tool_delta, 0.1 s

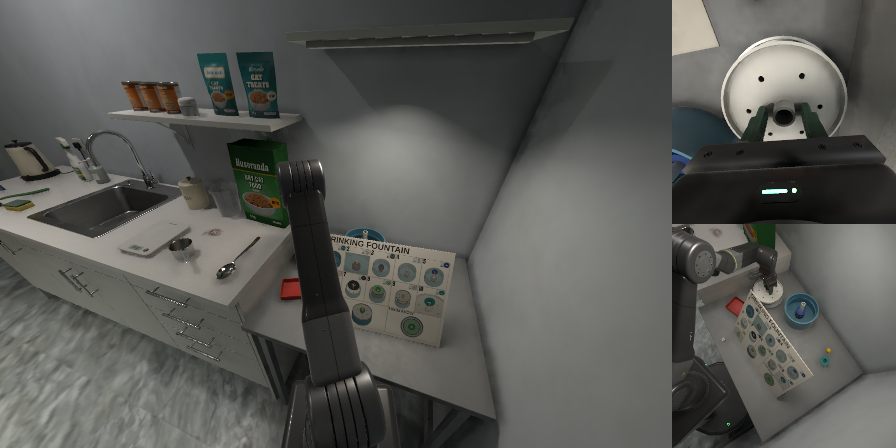R -92 653 763, 0 100 0, -95 0 32, 46. Base. Camera 720, 0 57 82, 100 0 0

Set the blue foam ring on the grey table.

R500500495500500500500 B500500500
